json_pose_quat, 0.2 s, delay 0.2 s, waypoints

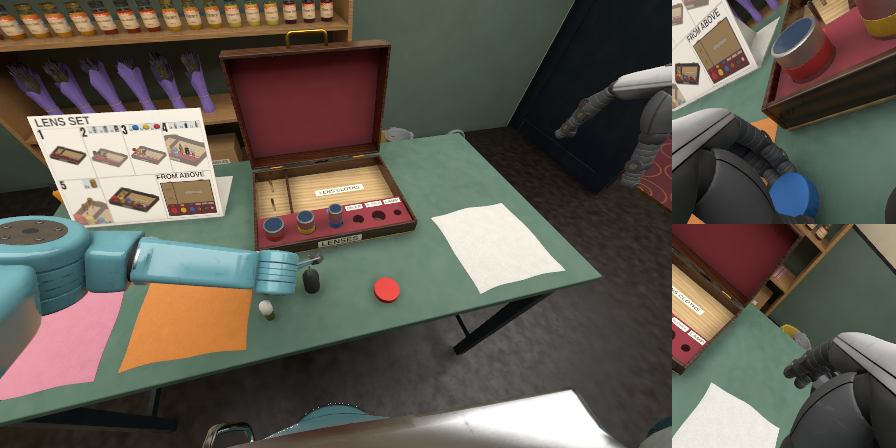R 381 -420 371, 0 0 -100, 100 0 0, 96, tips 15 -12 123, 21 106 124, 4 106 125. L 436 108 17, 0 0 -100, -79 -62 0, 37, tips 15 -21 124, 21 -72 126, 4 -74 125. Base. Head -8 50. Camera 123 -11 585, 64 -9 -77, -14 -99 0
{"right": {"position": [0.381, -0.420, 0.371], "rotation": [0.000, -0.707, -0.707, 0.000], "gripper": 0.096, "thumb": [0.015, -0.012, 0.123], "index": [0.021, 0.106, 0.124], "middle": [0.004, 0.106, 0.125]}, "left": {"position": [0.436, 0.108, 0.017], "rotation": [0.000, 0.899, -0.438, 0.002], "gripper": 0.037, "thumb": [0.015, -0.021, 0.124], "index": [0.021, -0.072, 0.126], "middle": [0.004, -0.074, 0.125]}, "base": [0.000, 0.000, 0.000], "head": [-0.141, 0.871]}

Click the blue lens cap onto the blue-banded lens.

{"left": {"position": [0.436, 0.108, 0.054], "rotation": [0.001, 0.896, -0.443, 0.000], "gripper": 0.021, "thumb": [0.016, -0.040, 0.120], "index": [0.020, -0.060, 0.123], "middle": [0.004, -0.068, 0.124]}, "head": [-0.131, 0.873]}
